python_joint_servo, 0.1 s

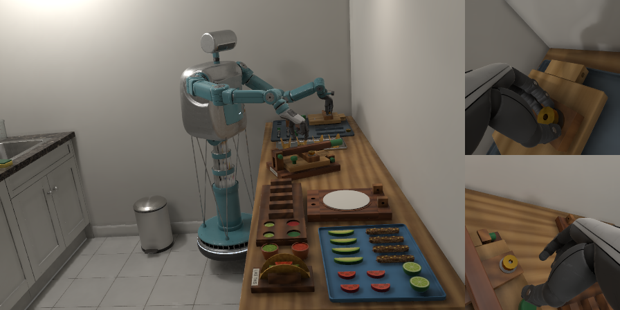R joints 89 35 -82 41 -102 52 -155, 703 -375 185, 4 16 -99, 97 -25 -1, 28, tips 14 17 124, 15 77 125, 6 43 74. L joints 47 17 0 68 -24 -102 71, 547 475 89, -1 0 -100, -2 -100 0, 22, tips 15 -25 124, 24 -61 125, 6 -63 125. Torso joints 367. Base. Camera 1432 -2074 734, -52 80 -31, 85 51 -11
right.servo_j([1.551, 0.617, -1.437, 0.713, -1.781, 0.905, -2.704])
right.gripper.move(0.028)
right.move_thumb(0.014, 0.017, 0.124)
right.move_index(0.015, 0.077, 0.125)
right.move_middle(0.006, 0.043, 0.074)
left.servo_j([0.818, 0.304, 0.004, 1.181, -0.419, -1.781, 1.234])
left.gripper.move(0.022)
left.move_thumb(0.015, -0.025, 0.124)
left.move_index(0.024, -0.061, 0.125)
left.move_middle(0.006, -0.063, 0.125)
torso.move(0.367)
base.move(0.000, 0.000, 0.000)

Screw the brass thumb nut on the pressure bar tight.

right.servo_j([1.552, 0.618, -1.438, 0.716, -1.782, 0.905, -2.702])
right.move_thumb(0.015, 0.017, 0.124)
left.servo_j([0.640, 0.406, 0.028, 1.446, -0.148, -1.606, 0.815])
left.gripper.move(0.007)
left.move_thumb(0.015, -0.035, 0.122)
left.move_index(0.023, -0.056, 0.124)
left.move_middle(0.006, -0.060, 0.124)
